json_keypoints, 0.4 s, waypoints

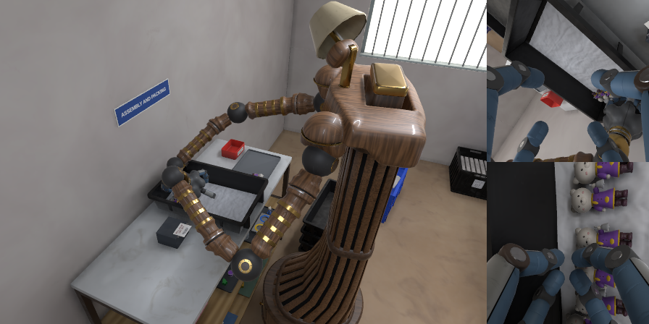R 849 -45 852, 29 -34 -89, -48 75 -44, 17, tips 0 -20 179, 20 0 179, 0 17 177, -19 0 179. L 578 195 1096, -9 -64 -76, 20 74 -65, 81, tips 0 51 179, 51 0 179, 0 -50 179, -51 0 179. Base. Camera 107 1251 2067, 21 -79 -58, -97 -25 0
{"right": {"points": [814.3, -3.8, 959.6, 858.3, -58.4, 860.5, 840.6, -30.8, 844.2], "thumb": [0.0, -19.6, 178.8], "index": [19.9, 0.3, 178.9], "middle": [0.1, 16.6, 177.5], "ring": [-19.5, 0.0, 178.6]}, "left": {"points": [589.2, 272.1, 1187.2, 588.2, 232.5, 1063.1, 568.4, 157.6, 1128.7], "thumb": [0.0, 50.6, 179.2], "index": [51.2, 0.3, 178.8], "middle": [0.1, -50.5, 179.1], "ring": [-50.9, -0.1, 178.8]}, "base": [0.0, 0.0, 0.000]}

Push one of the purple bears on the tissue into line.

{"right": {"points": [815.1, 4.8, 958.4, 860.9, -52.6, 861.0, 839.6, -19.7, 841.4], "thumb": [0.0, -19.4, 178.8], "index": [20.1, 0.3, 179.0], "middle": [0.1, 24.1, 180.7], "ring": [-19.9, 0.0, 178.8]}, "left": {"points": [589.3, 272.3, 1187.2, 588.3, 232.8, 1063.0, 568.4, 157.6, 1128.9], "thumb": [0.0, 51.1, 179.5], "index": [51.6, 0.3, 178.9], "middle": [0.1, -50.8, 179.2], "ring": [-51.7, 0.2, 178.4]}, "base": [-0.1, 0.0, 0.000]}
